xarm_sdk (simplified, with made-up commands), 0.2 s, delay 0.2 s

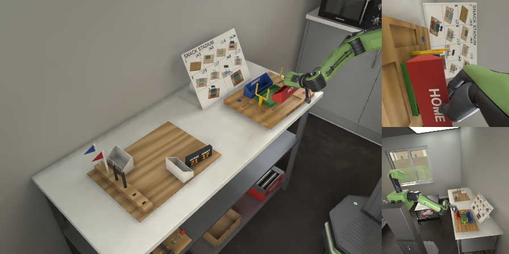R 230 -598 1016, -67 -32 -67, 36 -93 9, 0, tips 15 41 123, 21 52 125, 4 53 126, -12 47 121. Base. Camera 1457 156 1917, -47 -59 -65, -78 62 0
arm.set_servo_cartesian([230.4, -598.3, 1015.8, 172.6, 47.7, 15.9])
arm.set_gripper_position(0)
arm.move_thumb(15.3, 41.3, 122.8)
arm.move_index(21.2, 52.5, 125.1)
arm.move_middle(3.9, 52.8, 125.5)
arm.move_ring(-12.4, 47.2, 121.3)
base.move(0.0, 0.0, 0.0)

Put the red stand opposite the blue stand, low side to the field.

arm.set_servo_cartesian([216.2, -591.1, 970.8, 179.2, 47.2, 17.1])
arm.move_thumb(18.8, 75.0, 103.3)
arm.move_index(18.4, 28.0, 111.2)
arm.move_middle(5.3, 36.1, 115.6)
arm.move_ring(-12.4, 47.7, 121.3)
